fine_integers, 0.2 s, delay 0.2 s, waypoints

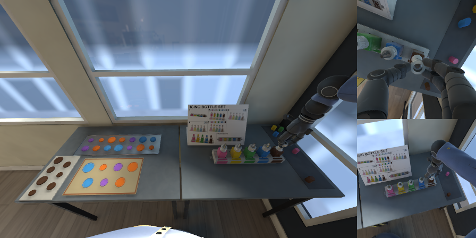R 702 -496 955, 2 -2 -100, 50 -87 3, 24, tips 0 -23 176, 15 23 177, -15 23 177. Base. Camera 137 11 1527, 73 17 -66, 23 -97 -1
70228,-49643,95532,30084,8040,135,2393,0,-2321,17554,1517,2310,17732,-1517,2334,17717,0,0,0

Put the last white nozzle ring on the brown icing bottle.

70195,-49530,93745,30014,8023,119,903,0,382,16356,1517,9,16834,-1517,105,16873,-5,-5,-7
